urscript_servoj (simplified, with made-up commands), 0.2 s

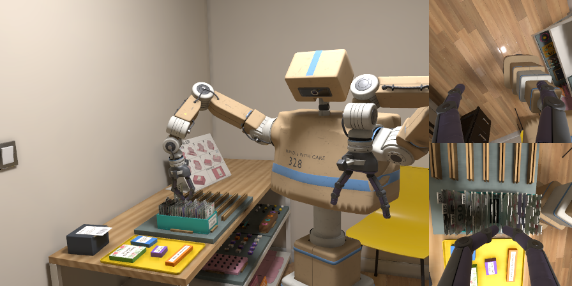R joints -37 134 15 105 -60 31 13, 307 -463 158, -20 -1 -98, -46 89 8, 5, tips 0 -11 145, 0 11 146. L joints 144 46 -109 129 -84 40 -100, 287 291 295, 0 0 -100, 0 -100 0, 126, tips 0 75 146, 0 -74 147. Torso joints 479. Base. Camera 1202 824 659, -63 -76 -18, -77 64 -5
right: servoj([-0.6471, 2.3371, 0.2650, 1.8377, -1.0545, 0.5391, 0.2222])
right: rq_move(245)
right: set_thumb([0.000, -0.011, 0.145])
right: set_index([0.000, 0.011, 0.146])
left: servoj([2.5183, 0.8009, -1.9024, 2.2550, -1.4585, 0.7034, -1.7539])
left: rq_move(0)
left: set_thumb([0.000, 0.075, 0.146])
left: set_index([0.000, -0.074, 0.147])
set_torso([0.479])
set_base([0.000, 0.000, 0.0000])

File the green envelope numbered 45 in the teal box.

right: servoj([-0.5411, 2.2878, 0.1518, 1.8032, -1.1067, 0.5572, 0.0799])
right: rq_move(227)
right: set_thumb([0.000, -0.016, 0.145])
right: set_index([0.000, 0.015, 0.146])
set_base([0.000, 0.000, -0.0001])
